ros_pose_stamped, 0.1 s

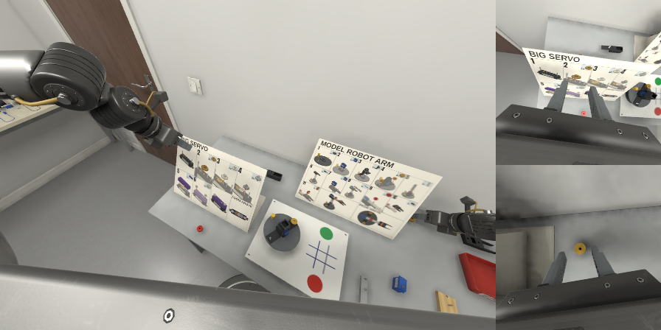R 464 -690 53, 48 2 -88, -19 -97 -12, 47. L 508 255 355, 43 -25 -87, -50 -87 0, 40. Base. Head 5 50. Camera 127 7 727, 64 6 -77, 9 -100 0
right_pose: {position: {x: 0.4637, y: -0.6901, z: 0.0533}, orientation: {x: -0.963, y: 0.108, z: -0.245, w: 0.037}}
right_gripper: {position: 0.0472}
left_pose: {position: {x: 0.5083, y: 0.2555, z: 0.3551}, orientation: {x: 0.934, y: -0.248, z: 0.249, w: 0.066}}
left_gripper: {position: 0.0396}
base: {forward: 0.0000, left: 0.0000, turn_left: 0.000}
head: {pan: 0.089, tilt: 0.873}

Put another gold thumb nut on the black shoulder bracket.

right_pose: {position: {x: 0.4649, y: -0.6901, z: 0.0491}, orientation: {x: -0.963, y: 0.109, z: -0.244, w: 0.037}}
right_gripper: {position: 0.0477}
left_pose: {position: {x: 0.5080, y: 0.2556, z: 0.3552}, orientation: {x: 0.934, y: -0.248, z: 0.249, w: 0.066}}
